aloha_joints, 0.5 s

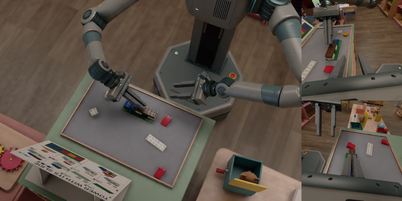R joints 46 40 -42 99 -83 74 -49, 605 -113 863, 1 78 -63, 100 -1 0, 6. L joints 98 40 -123 129 -135 14 36, 479 -11 873, 11 -79 -60, -99 -14 0, 46. Torso joints 639. Base. Camera 1205 196 2365, -39 -17 -91, -43 90 1
[1.707, 0.694, -2.154, 2.248, -2.364, 0.236, 0.629, 0.36, 0.805, 0.702, -0.729, 1.734, -1.445, 1.293, -0.853, 0.05, 0.639, 0.000, 0.000, 0.000]

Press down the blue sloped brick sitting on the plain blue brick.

[1.706, 0.694, -2.154, 2.247, -2.365, 0.236, 0.629, 0.36, 0.805, 0.758, -0.722, 1.718, -1.428, 1.332, -0.896, 0.00, 0.639, 0.000, 0.000, 0.000]
